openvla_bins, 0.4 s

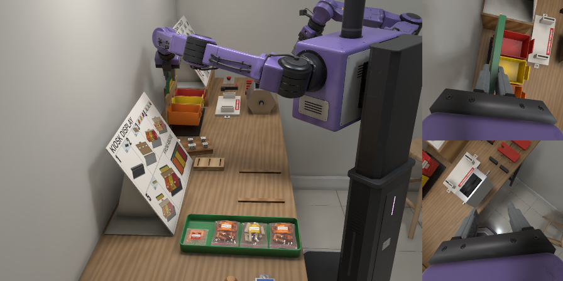R 382 -386 1821, -33 63 70, 71 -32 63, 64. L -167 -263 1746, 2 56 83, 100 4 -5, 18. Base. Camera 725, -3 -90 -43

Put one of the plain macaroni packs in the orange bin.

128 128 128 128 128 128 173 128 128 128 128 128 128 87 128 128 128
